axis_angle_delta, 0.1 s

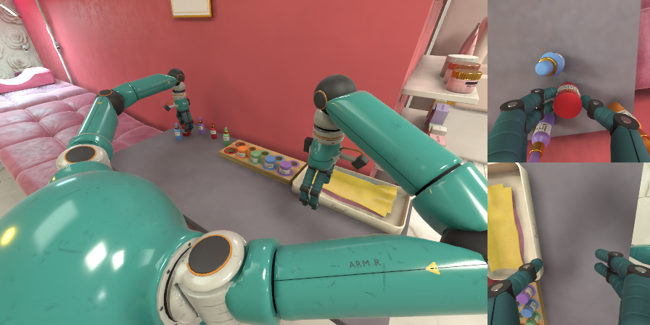R 426 -261 143, 9 -1 -100, -100 0 -9, 79, tips 0 -49 146, 12 47 146, -12 47 147. L 610 478 44, 1 0 -100, 21 98 0, 33, tips 0 25 146, 12 -25 147, -12 -26 147. Base. Camera -10 -379 503, 65 52 -55, 61 -79 -2

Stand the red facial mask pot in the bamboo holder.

right position: 0.0 0.0 0.0; thumb: 0.0 0.0 0.0; index: 0.0 0.0 0.0; middle: 0.0 0.0 0.0
left position: 0.0 0.0 0.2; gripper: 1.8; thumb: 0.0 -0.7 -0.2; index: 0.0 0.4 -0.1; middle: 0.0 0.6 -0.2
base: 0.0 0.0 0.0
